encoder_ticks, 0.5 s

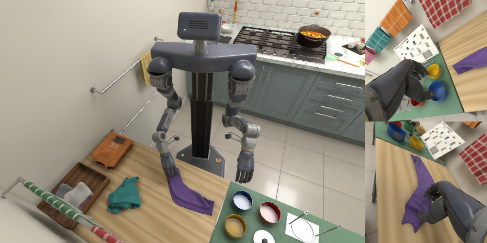R joints 14 -19 -9 103 31 -52 -52, 376 -123 826, 12 8 -99, 83 54 14, 47, tips 15 15 124, 21 78 125, 4 77 125, -13 78 122, -28 80 109. L joints 19 -1 1 125 18 -79 -20, 429 253 1003, 18 -2 -98, -98 8 -18, 47, tips 15 -16 125, 21 -78 125, 4 -78 125, -13 -78 122, -28 -80 109. Torso joints 682. Base. Camera 883 104 1899, -64 -17 -75, -19 98 -6
2212,1831,1944,3221,2406,1461,1451,47,15,15,124,21,78,125,4,77,125,-13,78,122,-28,80,109,2262,2035,2056,3468,2254,1145,1820,47,15,-16,125,21,-78,125,4,-78,125,-13,-78,122,-28,-80,109,682,0,0,2048

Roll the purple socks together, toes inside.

2212,1821,1951,3281,2392,1415,1475,47,15,15,124,21,78,125,4,78,125,-13,78,122,-28,79,109,2262,2035,2056,3468,2254,1145,1820,47,15,-15,124,21,-78,125,4,-78,125,-12,-78,121,-28,-80,109,682,0,0,2048
